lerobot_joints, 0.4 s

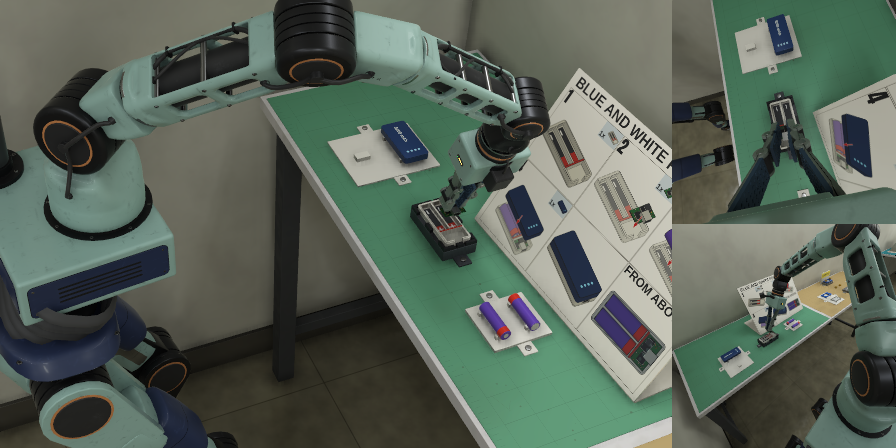R joints 49 53 37 84 -6 59 -104, 556 -135 95, 4 42 -91, 100 -9 0, 12. Torso joints 350. Base. Camera -287 -1130 1204, 39 62 -68, 87 -49 5
{"j1.pos": 49.3, "j2.pos": 52.5, "j3.pos": 36.9, "j4.pos": 83.5, "j5.pos": -5.7, "j6.pos": 58.7, "j7.pos": -104.0, "grip.pos": 9, "t1.pos": 350.2, "forward.pos": 0.0, "left.pos": 0.0, "turn_left.pos": 0.0}

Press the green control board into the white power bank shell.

{"j1.pos": 49.9, "j2.pos": 54.5, "j3.pos": 36.1, "j4.pos": 82.3, "j5.pos": -6.3, "j6.pos": 58.4, "j7.pos": -105.4, "grip.pos": 0, "t1.pos": 350.2, "forward.pos": 0.0, "left.pos": 0.0, "turn_left.pos": 0.0}
